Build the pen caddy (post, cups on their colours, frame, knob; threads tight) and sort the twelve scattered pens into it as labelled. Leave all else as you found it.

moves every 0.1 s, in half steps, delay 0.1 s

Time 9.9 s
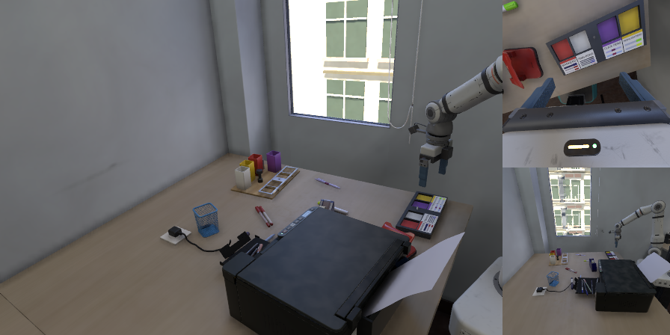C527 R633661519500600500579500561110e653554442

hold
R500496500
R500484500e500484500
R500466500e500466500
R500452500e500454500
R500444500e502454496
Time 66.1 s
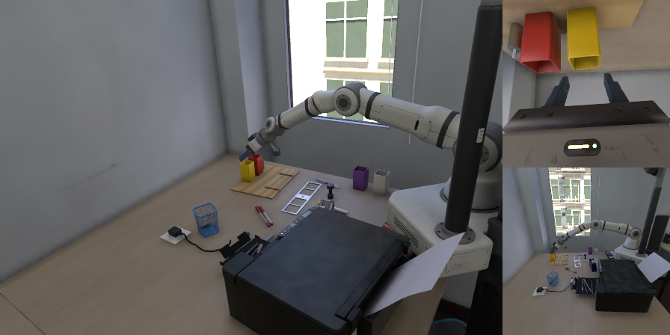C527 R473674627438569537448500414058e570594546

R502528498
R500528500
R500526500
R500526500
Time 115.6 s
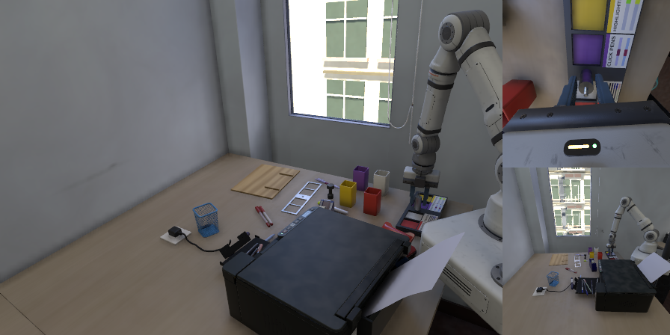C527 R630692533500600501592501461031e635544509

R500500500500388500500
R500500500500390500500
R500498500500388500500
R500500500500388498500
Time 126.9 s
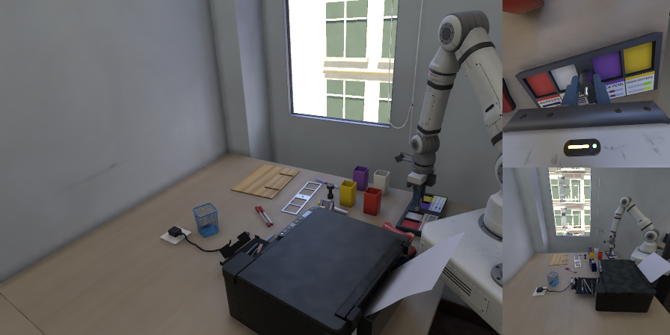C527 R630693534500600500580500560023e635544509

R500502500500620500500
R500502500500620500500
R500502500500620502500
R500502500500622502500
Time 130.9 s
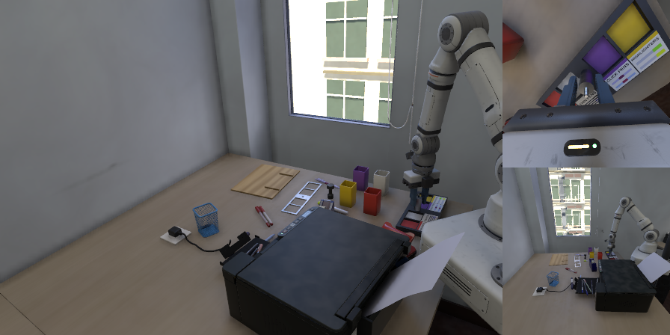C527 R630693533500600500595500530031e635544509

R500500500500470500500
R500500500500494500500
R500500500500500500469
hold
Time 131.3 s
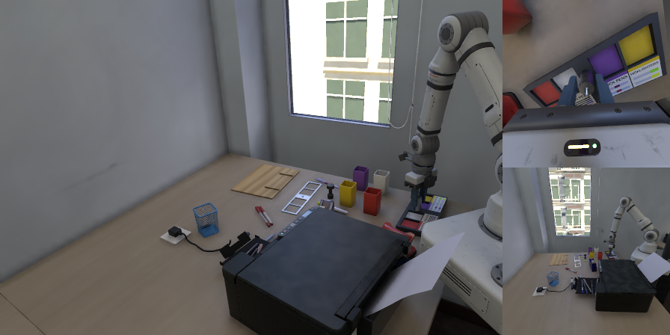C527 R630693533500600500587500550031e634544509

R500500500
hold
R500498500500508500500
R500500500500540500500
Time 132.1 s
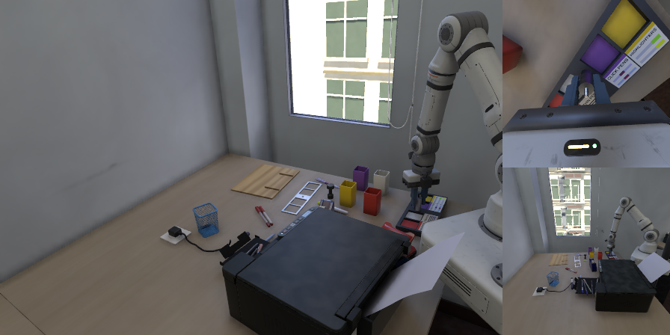C527 R630693534500600500600500500022e634544509

R500500500500600502500
R500500500500602502500
R500500500500602502500
R500500500500602502500
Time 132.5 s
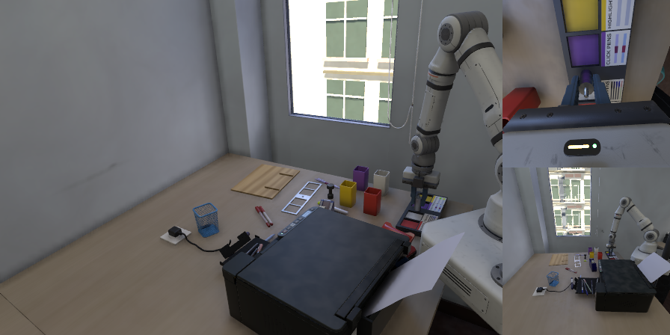C527 R630693534500600500576500435022e634544509

R500500500500600502500
R498500500500592502500
R498500500500582502500
R500500500502578500500
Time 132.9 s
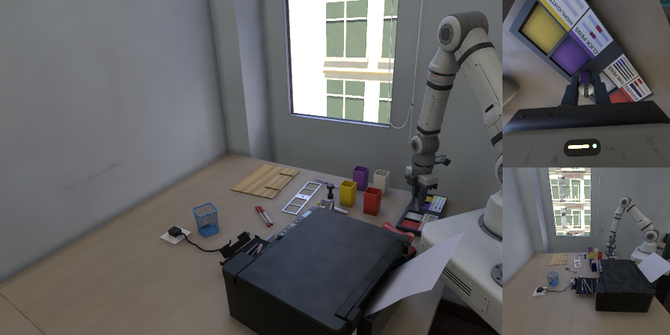C527 R630693533500600500521500402023e634544509

R500500500502576500500
R500500500502576502500
R500500500502570502500
R500500500502548500500
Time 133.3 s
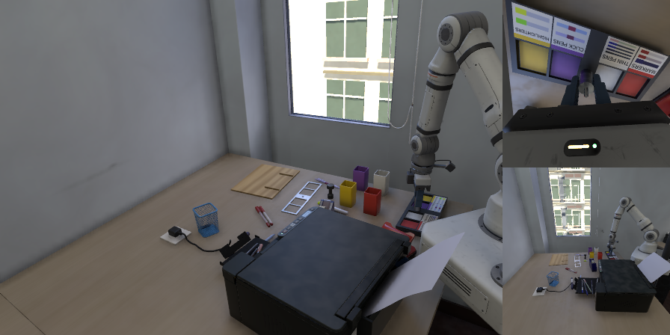C527 R630693534500600500470500405023e634544509

hold
R498500500500504500500
hold
hold
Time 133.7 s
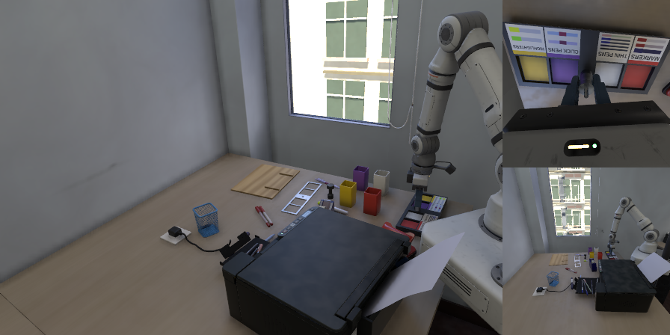C527 R630693533500600500456500410022e634544509

hold
R498500500500524500500
R498500500500546500500
R500500500500558500500
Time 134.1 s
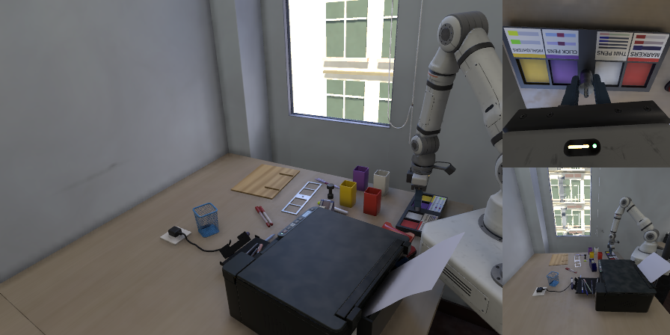C527 R630693534500600500448500415023e634544509

R500500500502560500500
R502500498502560500500
R500500498500556500500
R500498500500538500500
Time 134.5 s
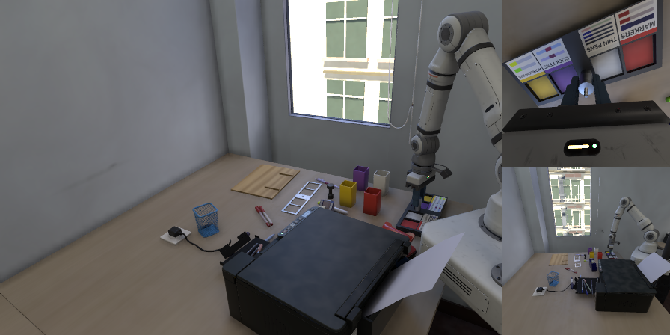C527 R630693533500600500418500442023e634544509

hold
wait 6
R500496500500502500512
hold
hold
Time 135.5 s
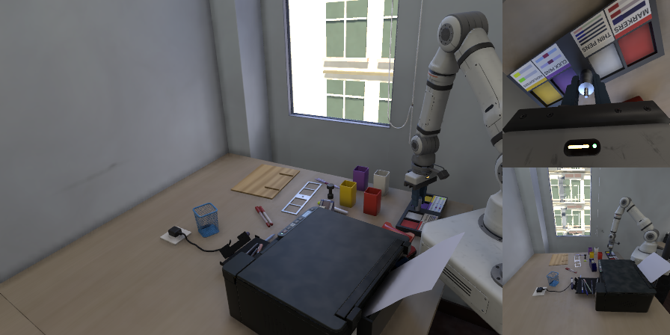C527 R630693534500600500412500452022e634544509

hold
R500500498
hold
hold
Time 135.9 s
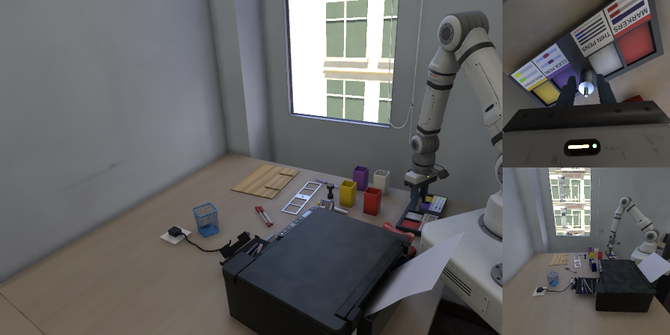C527 R630693533500600500412500452034e634544509

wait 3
R500500500
hold
hold
R500480500
R500458500502498500531
R498438500502494500500
R492434502500486500500
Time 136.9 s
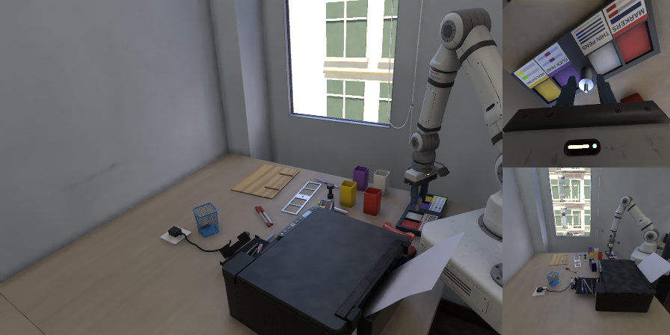C527 R630689534500600500412500452034e635541506

R469434514498462500500
R443438527500436500500
R420448539500416500500
R410462543500404500500
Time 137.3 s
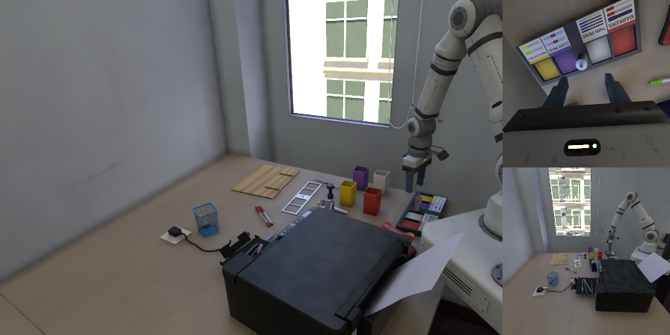C527 R624676536500600500427500432066e634533496

R408476545500400500500
R410482545500398500500
R410484543500398500500
R410484543500398500500
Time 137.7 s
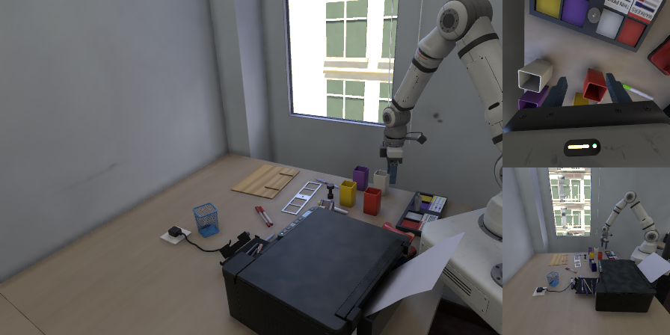C527 R606670545500600500487500401065e626535495

R408484545500400500500
R407484547500402500500
R412484543502414500500
R422486537502432500500
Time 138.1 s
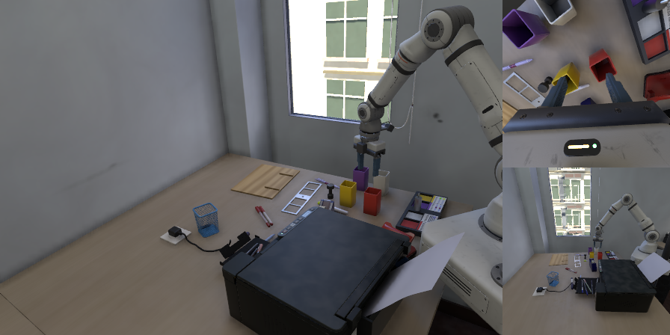C527 R587667555500600500554500416065e617540498

R445488527500456500500
R465492518500474502500
R484496509500488502500
hold
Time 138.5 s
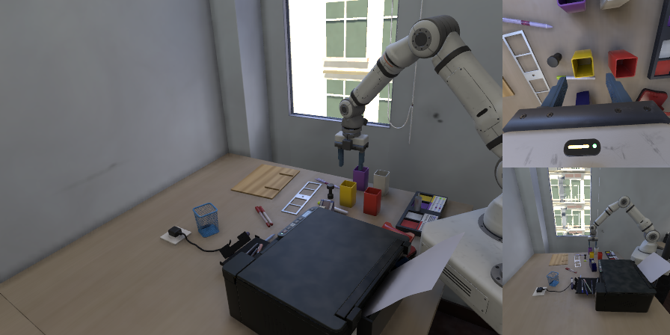C527 R575664561500600500580500440065e612544500

R500500500
hold
hold
R500504498
R500518500e500518500
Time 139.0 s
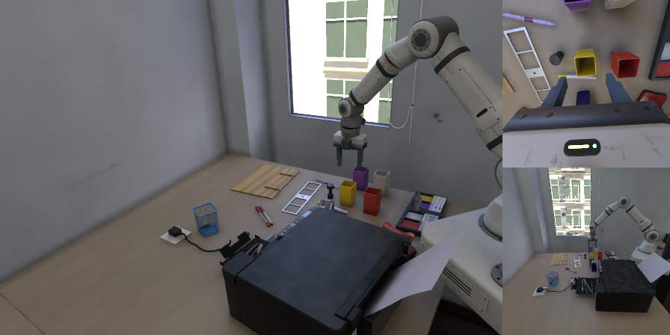C527 R575664561500600500581500442065e611545500

R500536500e500536500
R500548500e500548500
R500548500e500546500
R500542498e500544498
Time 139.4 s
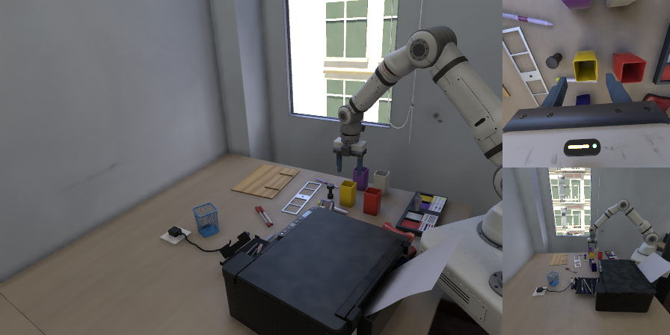C527 R575672561500600500581500442065e611551501

R500528500e502532496
hold
hold
hold
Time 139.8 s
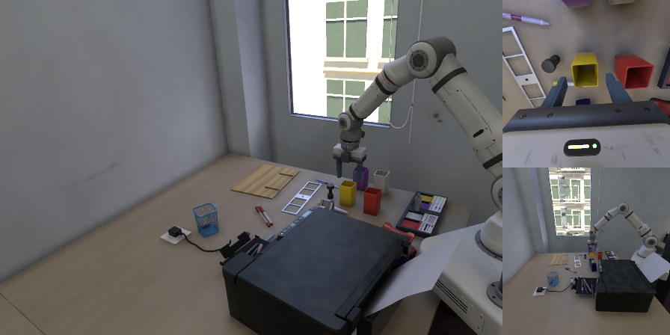C527 R574677561500600500581500442065e611557500

hold
hold
R500516498
R498534498500502498500
R498546498
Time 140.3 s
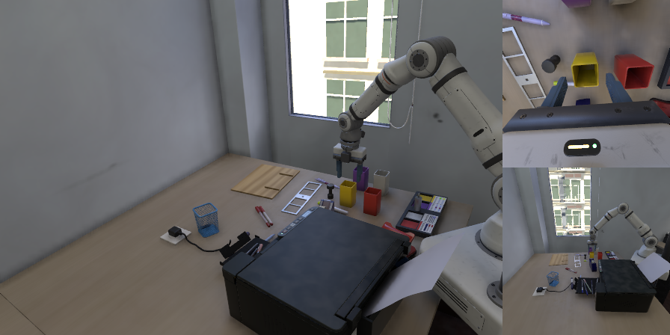C527 R574678561500600501581501442065e611557501

R498544500
R500538500
R500528500
R500516500
